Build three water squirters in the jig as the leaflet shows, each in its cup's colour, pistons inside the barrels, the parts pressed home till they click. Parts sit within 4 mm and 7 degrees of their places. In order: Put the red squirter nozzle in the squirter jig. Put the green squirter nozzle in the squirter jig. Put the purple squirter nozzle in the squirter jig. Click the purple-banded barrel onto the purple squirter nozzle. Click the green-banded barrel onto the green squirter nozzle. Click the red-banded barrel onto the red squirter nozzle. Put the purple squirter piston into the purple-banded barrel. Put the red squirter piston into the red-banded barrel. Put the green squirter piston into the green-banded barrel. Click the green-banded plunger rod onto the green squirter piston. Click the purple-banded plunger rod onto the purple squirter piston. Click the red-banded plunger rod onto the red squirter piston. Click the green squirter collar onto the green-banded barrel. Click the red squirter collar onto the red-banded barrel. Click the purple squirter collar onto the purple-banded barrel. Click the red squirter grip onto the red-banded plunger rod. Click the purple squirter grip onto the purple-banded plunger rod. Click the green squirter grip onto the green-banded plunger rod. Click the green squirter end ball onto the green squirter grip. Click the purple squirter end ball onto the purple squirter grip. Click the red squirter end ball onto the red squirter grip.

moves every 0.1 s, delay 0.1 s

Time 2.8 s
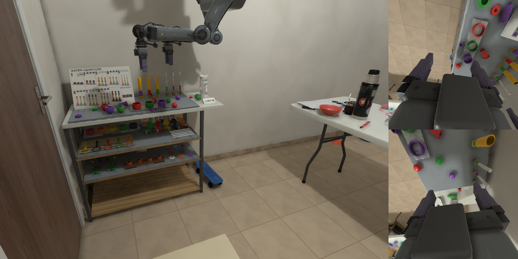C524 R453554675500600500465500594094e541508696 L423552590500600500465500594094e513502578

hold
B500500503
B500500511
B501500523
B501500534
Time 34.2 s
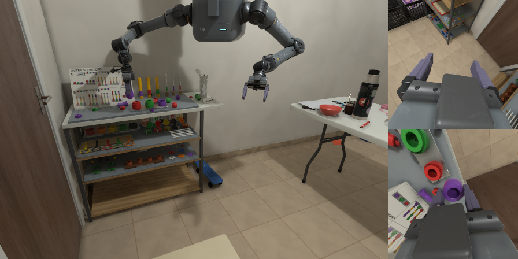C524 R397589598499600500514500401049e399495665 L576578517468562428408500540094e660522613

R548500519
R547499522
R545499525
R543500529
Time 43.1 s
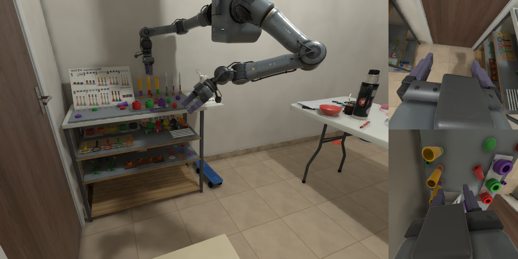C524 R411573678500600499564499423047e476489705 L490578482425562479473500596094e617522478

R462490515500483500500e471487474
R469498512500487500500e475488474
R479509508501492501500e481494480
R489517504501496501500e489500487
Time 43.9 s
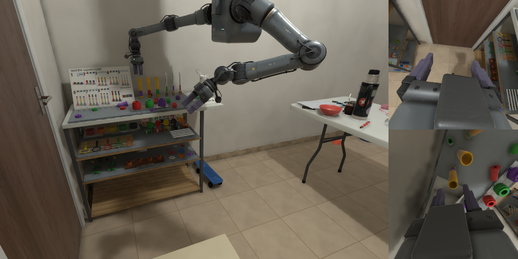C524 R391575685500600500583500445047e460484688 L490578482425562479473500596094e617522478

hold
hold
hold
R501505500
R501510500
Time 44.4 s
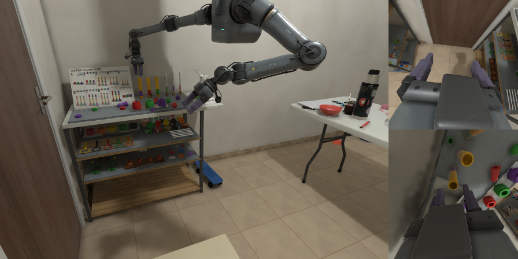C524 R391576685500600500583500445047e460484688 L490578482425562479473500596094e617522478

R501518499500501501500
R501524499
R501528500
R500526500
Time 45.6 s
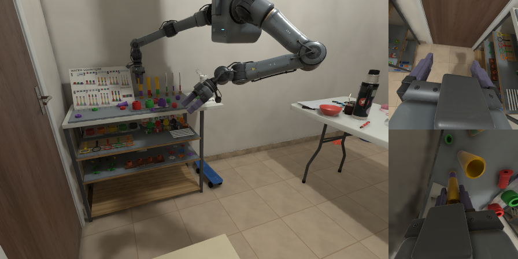C524 R391593685500600500583500444030e458493683 L490578482425562479473500596094e617522478

hold
R500500500
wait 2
R500493500
R500485500
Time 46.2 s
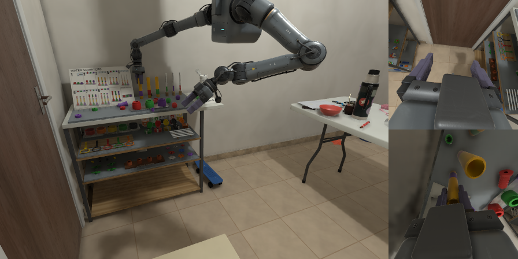C524 R391593685500600500583500444027e458493682 L490578482425562479473500596094e617522478

R500477500
R501472499
R503470497500499500500
R506470493500498500500
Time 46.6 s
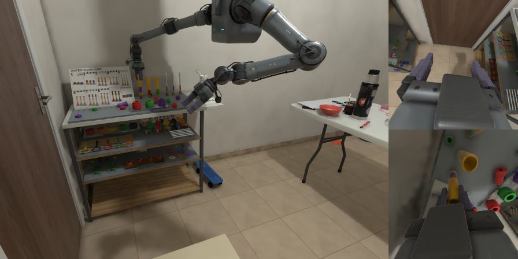C524 R391583685500600500583500444027e460488687 L490578482425562479473500596094e617522478

R515474481500495500500e511480519
R525480470500491499500e516479520
R532488463500488499500e516486518
R535492459500487499500
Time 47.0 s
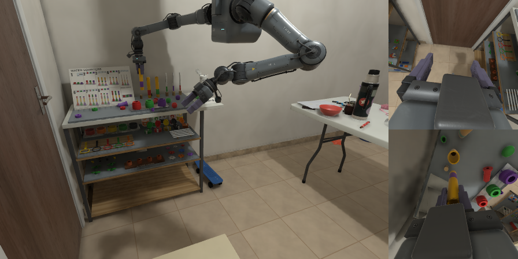C524 R398572677499600500587501451027e465480695 L489578482425562479473500596094e617522478

R535494458500486499500
R534494458499486500500
R534494458499486500500
R534494458500486499500e497492498
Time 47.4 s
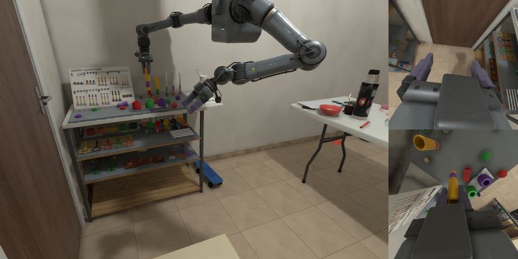C524 R414568659499600500596501470027e470478701 L490578482425562479473500596094e617522478

R534495458500486499500e494487495
R533494458499486500500e491489493
R534498460500487499500e488491489
R532502462500488499500e486492484
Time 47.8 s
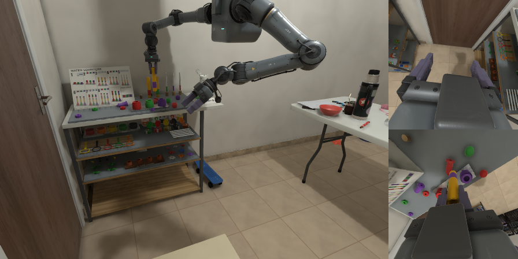C524 R428566644499600500599501489027e468474699 L489578482425562479473500596094e617522478

R523511472500492499500e486499487
R514518484500496500500
R506518493
R502513498
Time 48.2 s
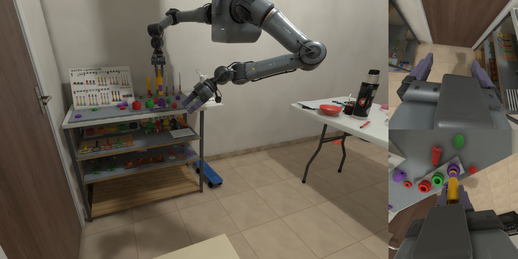C524 R441570629500600501600500505027e463474693 L490578482425562479473500596094e617522478

R499507500
hold
hold
hold
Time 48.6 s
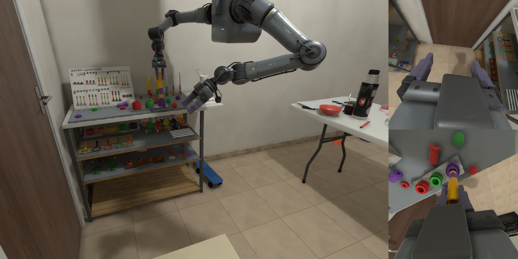C524 R442574629500600500600500505027e462475692 L490578482425562479473500596094e617522478

hold
R499503501
R499507501
R499509500
R500509500
R500508500
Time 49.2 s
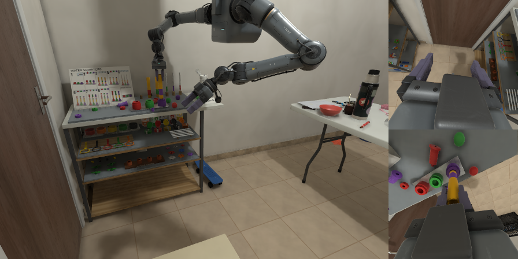C524 R441576629500600500600500505027e462476692 L490578482425562479473500596094e617522478

R500507500
R500509500
R500512500
R502516501
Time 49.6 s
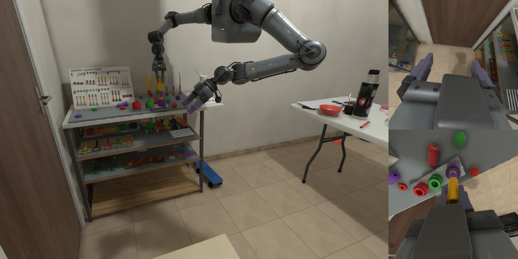C524 R441580629500600500600500505027e462478691 L489578482425562479473500596094e617522478

R504516502
R505520503
R506521503
R506518503
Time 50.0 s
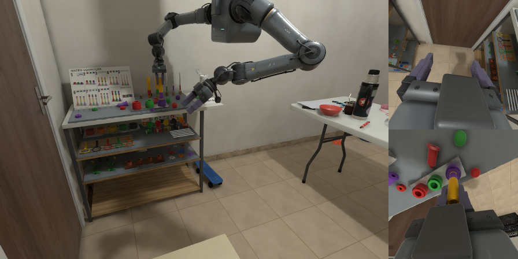C524 R441583629499600500600501505028e462479691 L489578482425562479473500596094e617522478

R506514502
R503506501
R501498499
R500495499
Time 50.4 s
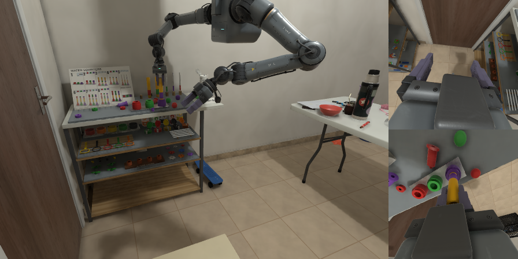C524 R441584630499600500600501505027e462480691 L489578482425562479473500596094e617522478

R498493499
R499491499
R500491500
R500494500
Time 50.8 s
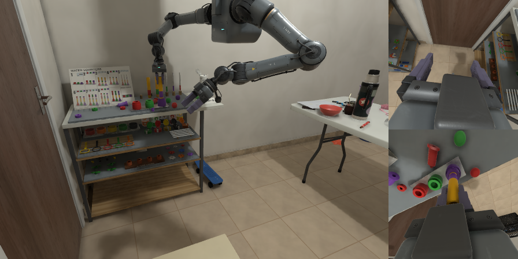C524 R441581629500600500600500505027e462479691 L490578482425562479473500596094e617522478

hold
hold
hold
hold
R500504500
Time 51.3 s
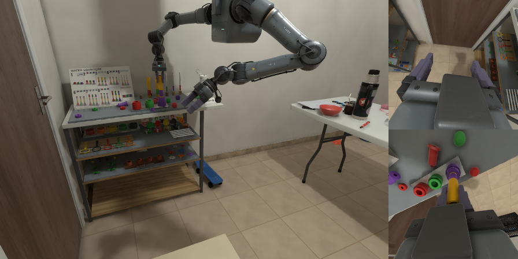C524 R441579629500600500600500505027e462478691 L490578482425562479473500596094e617522478

R500508500
R500509500e498502497
R500508500500500500517e498499498
R499505500e499500499
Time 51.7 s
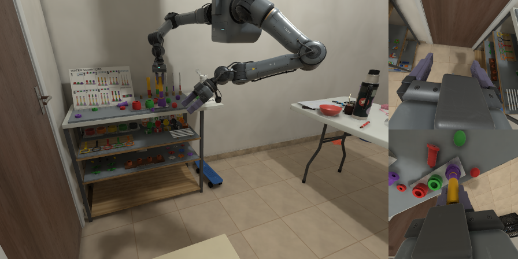C524 R441582629500600500600500505027e461479691 L490578482425562479473500596094e617522478

hold
R500501500
hold
hold
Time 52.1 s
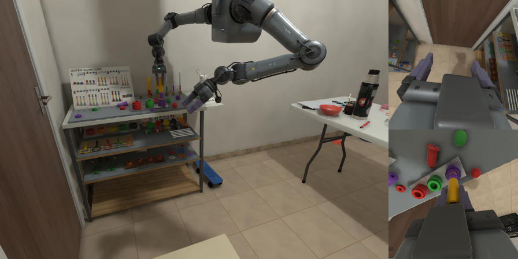C524 R441584629500600500600500505035e461479690 L490578482425562479473500596094e617522478

hold
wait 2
R500493500
R500485500
R499474500
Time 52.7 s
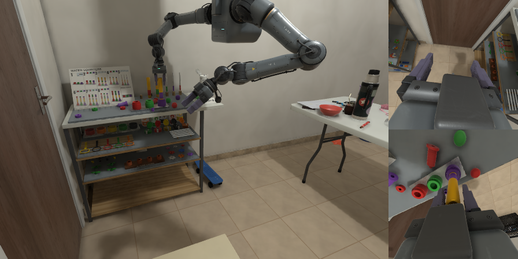C524 R441583629500600500600500505044e461479690 L490578482425562479473500596094e617522478

R500465501500500500503
R499460503500502500500
R498460508500504499500e508475508
R496467520500508499500e514478513
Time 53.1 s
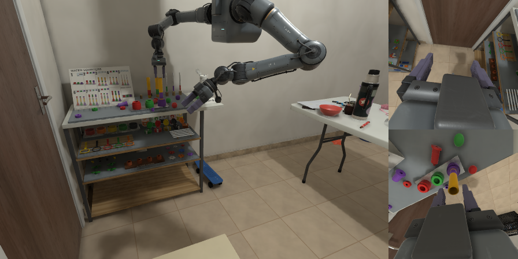C524 R441570629499600500600501504044e464473694 L490578482425562479473500596094e617522478

R493478533500512500500e523491522
R492492543500515500500e527500525
R490502548500517499500
R489506550500518500500
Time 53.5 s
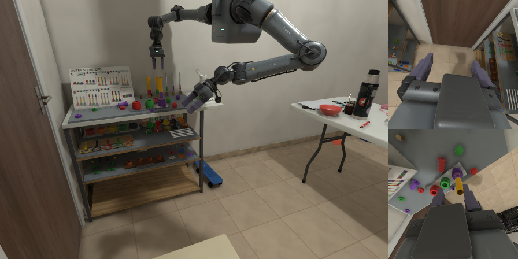C524 R438558643500600500599500486047e472468703 L490578482425562479473500596094e617522478

R489508551500518500500
R490508551500518500500
R489508550501518500500
R489507550501518500500
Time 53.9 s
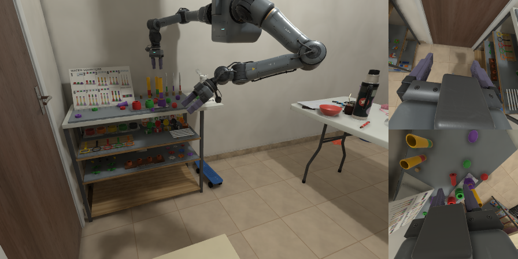C524 R432561665500600499591499459047e484471712 L490578482425562479473500596094e617522478

R489508550500518500500
R490511550500517500500
R490515546501515500500
R493520532501510501500
